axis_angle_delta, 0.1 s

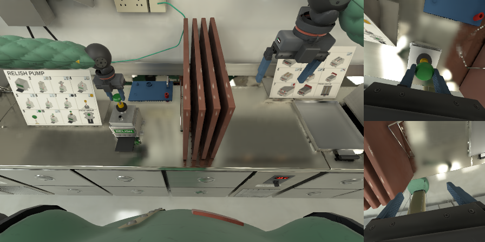R 509 -269 1344, 0 0 -100, 0 -100 0, 110. L 649 310 1100, -1 -1 -100, 1 -100 1, 42. Base. Camera 135 1 1650, 58 1 -82, 2 -100 0

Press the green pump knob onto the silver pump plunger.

right position: 0.0 0.0 0.1; rotation: 0.54 -0.83 -0.10 0.1
left position: 0.0 0.0 -0.2; rotation: 0.22 -0.98 -0.04 0.5; gripper: 5.6
base: 0.0 0.0 0.0
